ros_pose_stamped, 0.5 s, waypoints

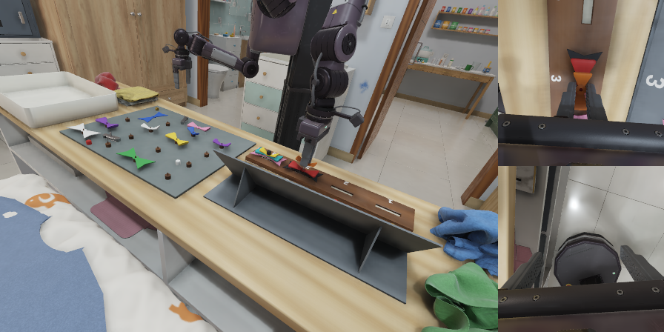R 442 -110 835, 0 0 -100, -26 -96 0, 110. L -29 576 844, 0 0 -100, 59 81 0, 14. Base. Camera 184 1130 1157, -9 -84 -53, -99 3 12
right_pose: {position: {x: 0.4416, y: -0.1102, z: 0.8354}, orientation: {x: 0.991, y: -0.133, z: -0.001, w: 0.000}}
right_gripper: {position: 0.1100}
left_pose: {position: {x: -0.0291, y: 0.5761, z: 0.8440}, orientation: {x: -0.308, y: -0.951, z: -0.002, w: 0.000}}
left_gripper: {position: 0.0143}
base: {forward: 0.0000, left: 0.0000, turn_left: 0.000}

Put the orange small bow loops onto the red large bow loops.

right_pose: {position: {x: 0.4418, y: -0.1101, z: 0.8354}, orientation: {x: 0.991, y: -0.133, z: -0.001, w: 0.001}}
left_pose: {position: {x: -0.0283, y: 0.5762, z: 0.8314}, orientation: {x: -0.306, y: -0.952, z: 0.001, w: 0.003}}
left_gripper: {position: 0.0085}
base: {forward: 0.0000, left: 0.0003, turn_left: 0.000}
